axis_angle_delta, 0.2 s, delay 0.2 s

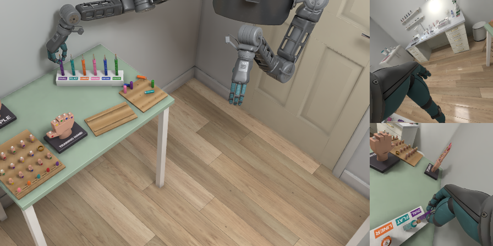R 287 -797 888, -8 7 -99, 75 -65 -10, 7, tips 15 37 123, 23 59 125, 7 59 125, -10 41 63. L 459 -3 1068, 0 0 -100, -100 0 0, 96, tips 15 12 123, 21 -106 124, 4 -106 125, -13 -107 122. Base. Camera 1718 -43 2301, -65 -7 -76, -19 98 7

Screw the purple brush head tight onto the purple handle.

right position: 0.1 0.0 0.0; rotation: 0.00 0.00 -1.00 45.9; gripper: 0.0; thumb: 0.1 0.9 -0.3; index: -0.1 -0.5 -0.2; middle: 0.0 -0.4 -0.1; ring: 0.0 0.0 -0.5
left position: 0.0 0.0 0.0
base: 0.0 0.0 0.0
